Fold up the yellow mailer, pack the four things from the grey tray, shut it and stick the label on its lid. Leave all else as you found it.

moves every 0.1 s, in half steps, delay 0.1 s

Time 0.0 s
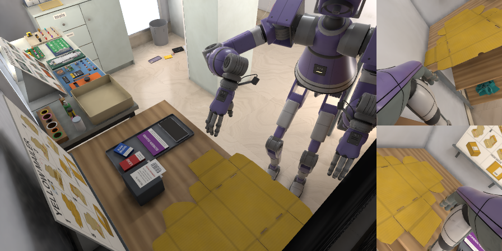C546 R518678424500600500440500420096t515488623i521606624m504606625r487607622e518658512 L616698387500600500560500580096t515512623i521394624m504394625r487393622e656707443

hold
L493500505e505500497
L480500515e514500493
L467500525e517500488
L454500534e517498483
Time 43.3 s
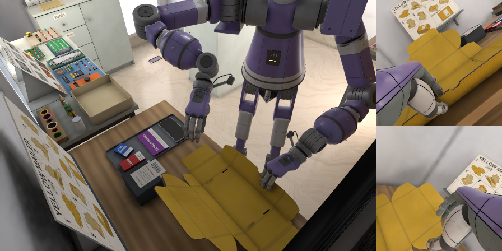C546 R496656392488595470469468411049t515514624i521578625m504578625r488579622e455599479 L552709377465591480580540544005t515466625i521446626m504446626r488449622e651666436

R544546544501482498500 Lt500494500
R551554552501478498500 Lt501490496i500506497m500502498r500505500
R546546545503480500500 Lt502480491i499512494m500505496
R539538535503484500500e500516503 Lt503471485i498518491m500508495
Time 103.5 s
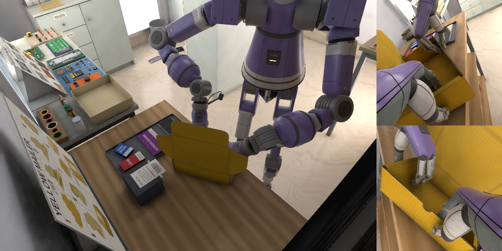C546 R499709431500600501481501402000t515539624i520552625m505551624r488547621e462636513 L527712403499600501593502463037t515475624i521423626m504422625r487425622e616664421

L504504495i500505500m500503500
Lt500498500i500505500r500501500
Lt500498500m500503500
Lt500497499i499505499m500503499
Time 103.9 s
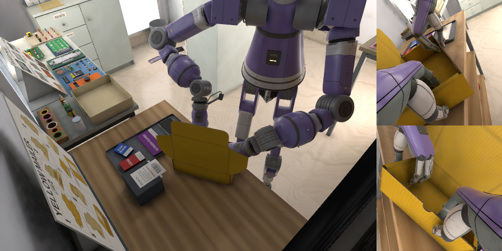C546 R499709431500600501481501402000t515539624i520552625m505551624r488547621e462636513 L528713403499600500593501463032t516472624i521425625m504425625r487426621e616664421

R500500500500500500500 L500500500i499505499r500501500
Lm500503500
Lt500498500i500505500
R500502500 Lt500497500m500502500r500501500
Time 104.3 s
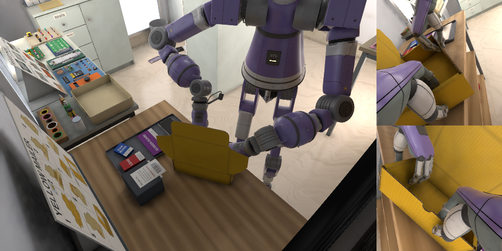C546 R499708431500600501481501402000t515539624i520552625m505551624r488548621e462635513 L528713403499600500593501463029t516471623i521427625m504427625r487427621e616664421

Lt500495499i500505499m500502499
Lt500493498i500507499m500504499r500501500
R499506502 L503502497t500491498i500507499r500501500
R499512504503500500500 L505500494500500497500t500491498i500507499r500502500
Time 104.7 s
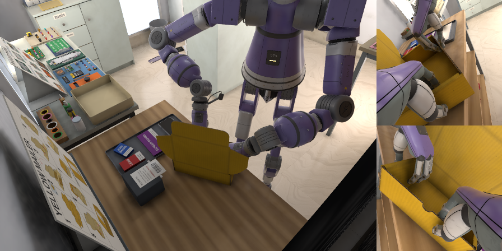C546 R499708431500600501481501402000t515539624i520552625m505551624r488548621e462636513 L528713403499600500593501463025t516469623i521429625m504429625r487428621e616664421

R499514504 L505498494t501491498i500507499m500503500
R499514504 Lt500491497i499509498m500504499r500502500
Lt500490497i499511497m500506499r500502500
L500498497t500490497i499512497
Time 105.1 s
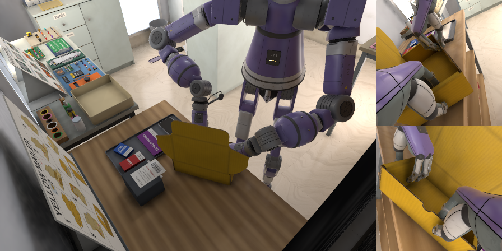C546 R499709431500600501481501402000t515539624i520552625m505551624r488547621e462636513 L529712402500600500593500463021t516466623i521430626m504429625r487430621e616663421

L500496497t500488496r500502500
Lt501487495i500512497m500506498r500502500
L501496496t501485495i500513497r500503499
L501496496t501484495m500507498
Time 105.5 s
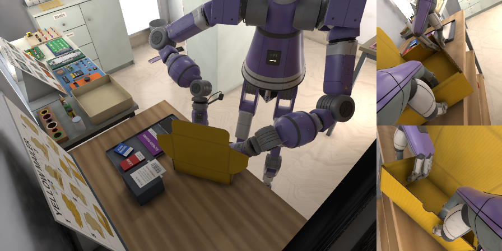C546 R499709431500600501481501402000t515539624i520552625m505551624r488547621e462636513 L529712402500600500593500463020t516465623i521431625m504431625r487431622e616663420

L500496497t501483494i499514496
L500496497t501482493i499515496m500508498
L500496497t501481492i499516495
Lt501480492m501509498
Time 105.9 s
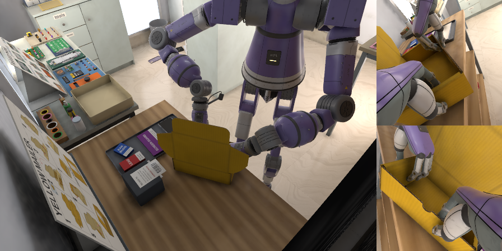C546 R499709431500600501481501402000t515539624i520552625m505551624r488547621e462636513 L529712402500600500593500463019t516465623i521432625m504431625r487432621e617663420

Lt501478491i499517495m501509497
hold
Lt502476490i499518495m500510497r500503500
hold
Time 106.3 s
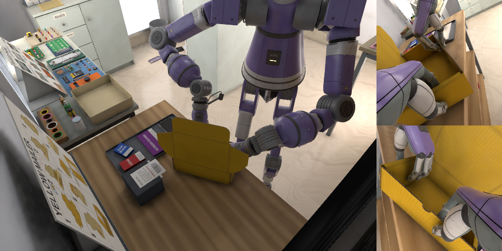C546 R499709431500600501481501402000t515539624i520552625m505551624r488547621e462636513 L529712402500600500593500463018t516465623i521432625m504432625r487432621e617663420

hold
Lt502476490r501503499
hold
hold
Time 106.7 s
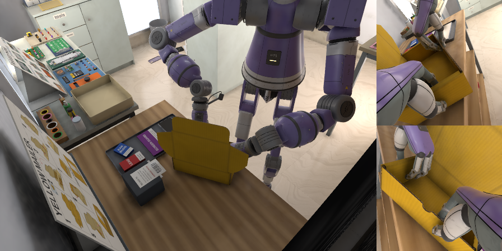C546 R499709431500600501481501402000t515539624i520552625m505551624r488547621e462636513 L529712402500600500593500463012t516462623i521436625m504435624r488435621e617663420

Lt502477490i500515495m500507498
hold
L497496500
Lt502477489i499514495m500506498r500501500
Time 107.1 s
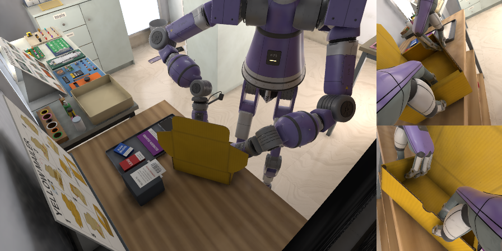C546 R499709431500600501481501402000t515539624i520552625m505550624r488547621e462636513 L529712402500600500593500464007t516460622i522439624m504438624r488436620e617663420

Rt501525489i499480490r499500500 L496496502m500506498
L496496502
Lt503479490
Rt499525489r501498499 Lr500501500
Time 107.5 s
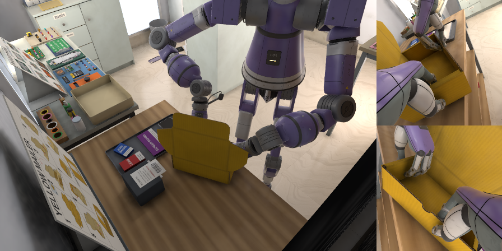C546 R499709431500600502481502402000t515538624i521551625m505550624r487547621e462636513 L529711402500600500593500464004t515459622i521440624m504439624r488437620e617663420

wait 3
Lt502485494i499509497m501504499
Lt501496498i500503499m500501499
Lt500501500i500499500m500499500r500499500
Lt500501500i500499500m500498500r500498500
Lt500501500i500498500m500498500r500497500
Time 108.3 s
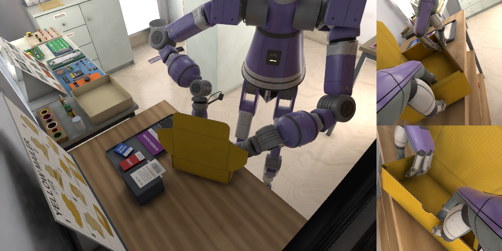C546 R499709431500600501481502402000t515538624i521552625m505550624r488546620e462636513 L529711402500600500593500464008t515462623i521439624m504438624r488437620e617663420

Lt500501499i500497500m500497500r500497500
Lt500508500i500493500m500494500r500493500
Lt500512501i500494501m500494501r500494501
Lt500511502m500496501r499497501
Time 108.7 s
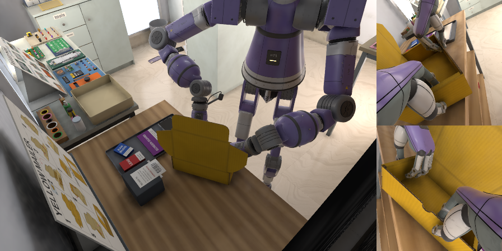C546 R499709431500600501481501402000t515539624i521552625m505550624r488546620e462636513 L529711402500600500593500463018t515467623i521434624m504434624r488431620e617663420

hold
L500496500i500499500
L500476497502500504500
L498454496502500507500
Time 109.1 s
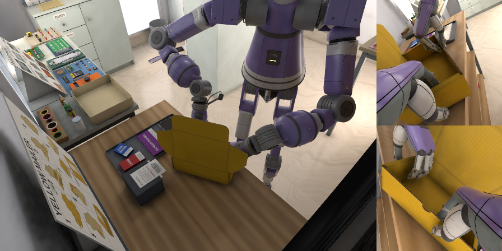C546 R499709431500600501481501402000t515539624i521552625m505550624r488546620e462636513 L529710402500600500593500463030t515476624i521431625m504431625r487430621e617663420

L499438494502502507500
L501440496504502508500
L513456497507502516500
L526482500511500522500
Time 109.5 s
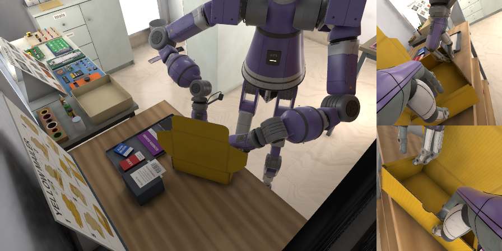C546 R498709431500600501481501402000t515539624i521552625m505550624r488546620e462636513 L529697401493600502592507463030t515476624i521431625m504431625r487430621e619661418

L530504501511500522500
L526516503508500519500
L514522501504500511500
L504524501
